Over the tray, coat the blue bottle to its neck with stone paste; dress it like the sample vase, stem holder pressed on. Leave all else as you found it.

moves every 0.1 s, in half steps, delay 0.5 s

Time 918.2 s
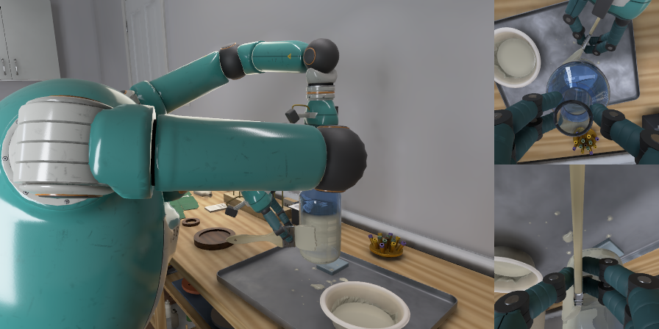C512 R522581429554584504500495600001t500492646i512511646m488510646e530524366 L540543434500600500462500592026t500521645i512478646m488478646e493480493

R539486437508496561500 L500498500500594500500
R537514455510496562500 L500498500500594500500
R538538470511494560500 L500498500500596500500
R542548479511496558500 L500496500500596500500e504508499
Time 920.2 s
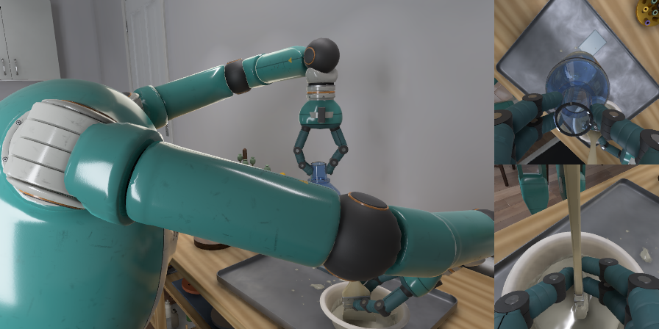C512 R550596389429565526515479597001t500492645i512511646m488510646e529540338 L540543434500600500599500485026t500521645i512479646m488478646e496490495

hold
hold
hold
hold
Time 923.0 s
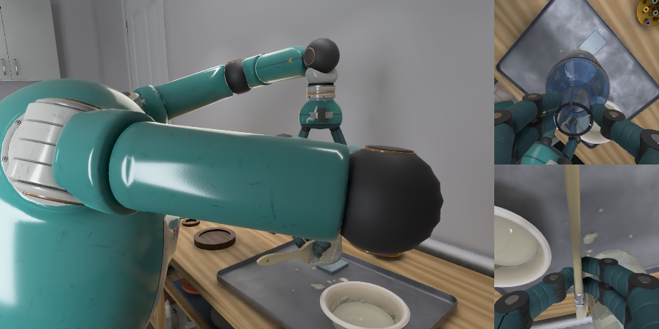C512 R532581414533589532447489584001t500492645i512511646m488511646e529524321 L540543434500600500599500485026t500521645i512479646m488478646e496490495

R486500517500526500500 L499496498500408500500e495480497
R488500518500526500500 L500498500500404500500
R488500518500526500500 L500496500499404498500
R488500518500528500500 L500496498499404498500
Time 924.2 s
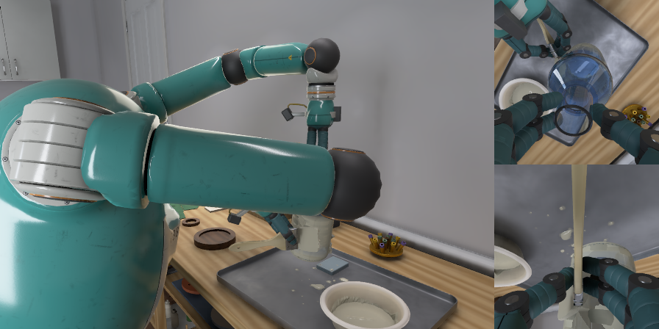C512 R523581429554583514481496598001t500492645i512511646m488510646e531531356 L540543434500600501528499596026t500521645i512479646m488478646e494484494

R500500500500500500500
R500498500
L498498500
hold
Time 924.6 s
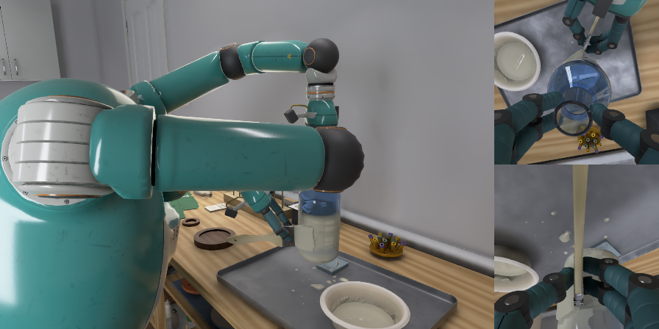C512 R521581432556583503500496600001t500492645i512511646m488510646e529525368 L540543434500600500463500593026t500521645i512478646m488478646e493480493

hold
hold
hold
L498498500500500500500
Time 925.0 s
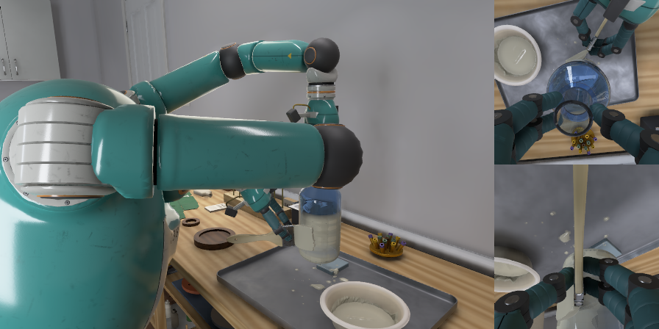C512 R521581432556583503501496600001t500492645i512511646m488510646e529524369 L540543434500600500459500591026t500521645i512478646m488478646e493480493

hold
L500496500
hold
hold
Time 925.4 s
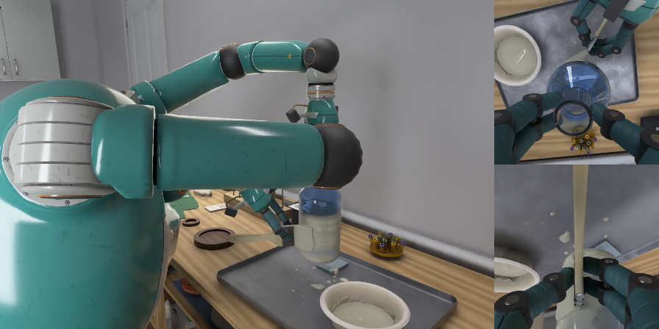C512 R521581433556583503501496600001t500492645i512511646m488510646e529524369 L540543434500600500459500591026t500521645i512478646m488478646e493480493

hold
hold
hold
Li500525489m500524491
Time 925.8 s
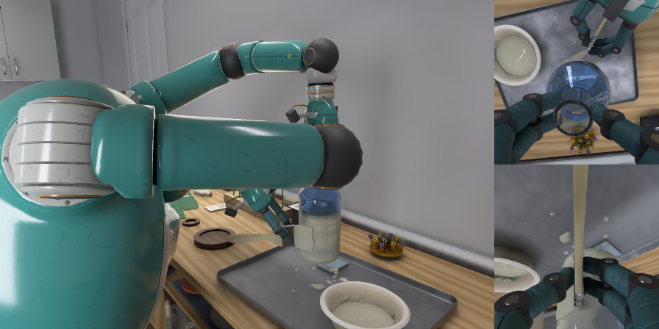C512 R521581433556583503501496600001t500492645i512511646m488510646e529524369 L540543434500600500459500591026t500521645i512478646m488478646e493480493

hold
hold
hold
hold
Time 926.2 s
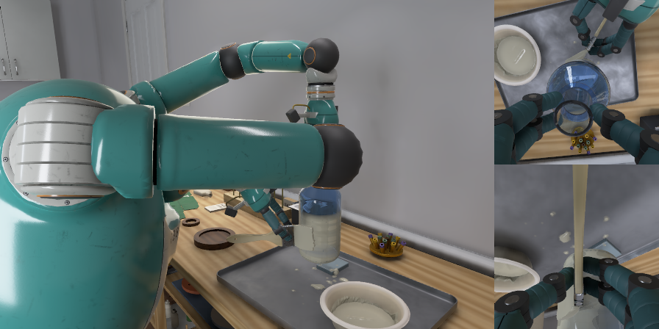C512 R521581433556583503501496600001t500492645i512511646m488510646e529524369 L540543434500600500459500591026t500521645i512478646m488478646e493480493

hold
hold
R502496474503498505500e509474471
R506492446506498512500e519462435
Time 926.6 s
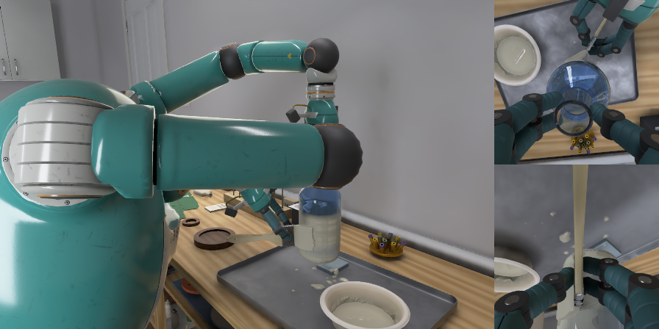C512 R521581433556583503501496600001t500492645i512511646m488510646e529524369 L540543434500600500459500591026t500521645i512478646m488478646e493480493

R520478424506498528500e524466387
R530466415504498546500 L499500498500508502500
R539454411505498557500 L500496498500544500500
R541454413506496561500 L500496500500584500500
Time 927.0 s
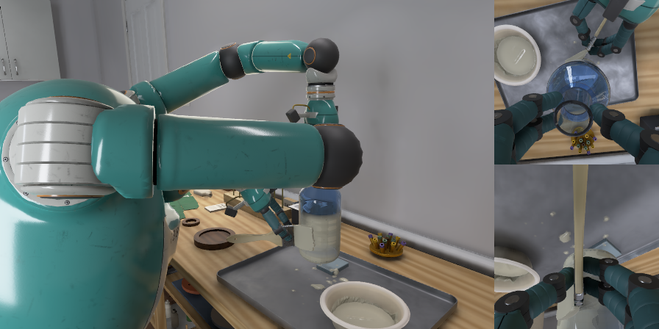C512 R521581432556583503501496600001t500492645i512511646m488510646e529524369 L540543434500600500459500591026t500521645i512478646m488478646e493480493

R540466423506494561500 L500498502500604500500
R539484437506494561500 L500498502500606500500
R539514458508496561500 L500498500500608500500e504512501
R537538472511496560500 L500496500500608500500
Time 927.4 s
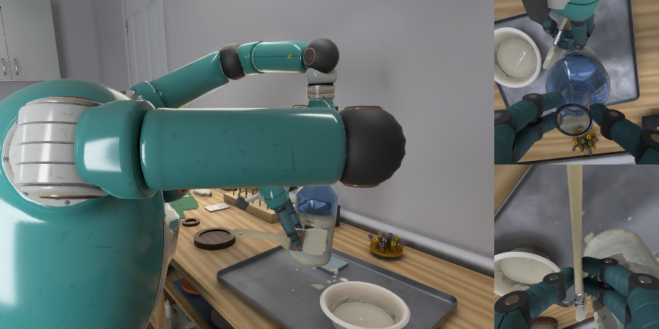C512 R525576416534594507501492600001t500492645i512511646m488510646e533517347 L540543434500600500465500594026t500521645i512479646m488478646e493480493

R540548478513496558500 L500496500500606500500
R544546479513498558500 L500500500500606500500
R550524473510500554500i500476488m500478489 L500498500500600500500
R554504463509502547500 L500496500500594500500
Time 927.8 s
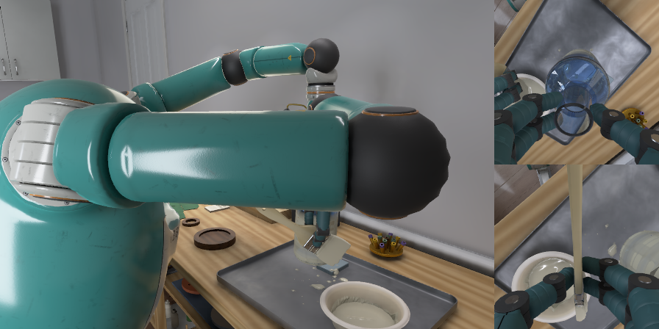C512 R534570401489599513503487599001t500492645i512511646m488510646e530516321 L540543434500600500538500592026t500521645i512479646m488478646e494484494

R547510466508504537500 L498496500500594498500
R533534475504502526500 L498496500500602498500
R518552486501500515500 L500498500500606500500e501508502
R507560496 L500498500500606500500
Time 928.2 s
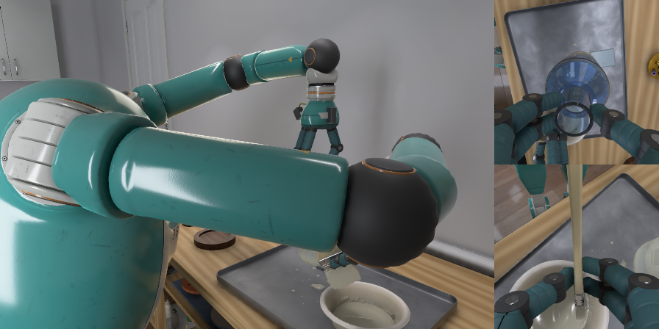C512 R542579396448583521508481598001t500492645i512511646m488510646e529528322 L540543434499600500593500538026t500521645i512479646m488478646e495488494

R502558500500502500500 L500496500500606500500
R500552500 L498496500500608500500
R500536498 L498498500500608500500
R500516500 L500496500500608500500
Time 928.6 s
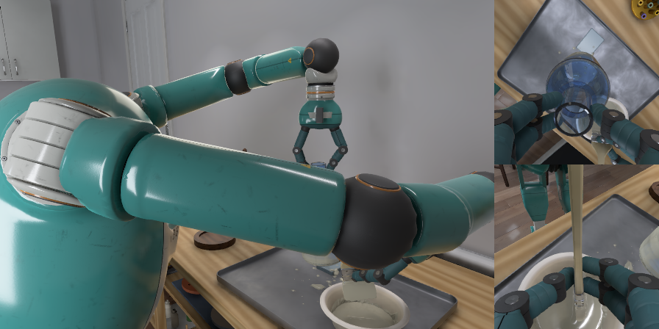C512 R550584390429566526515479597001t500492645i512511646m488510646e530534332 L540543434500600500594500467026t500521645i512479646m488478646e496491495

L500496500500608500500
L500498500500608500500e501508502
L500498500498608500500
L500496500498608500500
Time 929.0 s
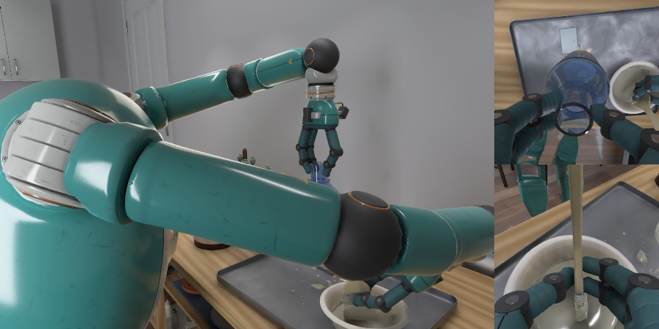C512 R550595389429565526516479596001t500492645i512511646m488510646e529540337 L540543434500600500543500409026t500521645i512479646m488478646e497493495

L500496500500580500500
L500498500500536500500
L500498500500508500500
hold
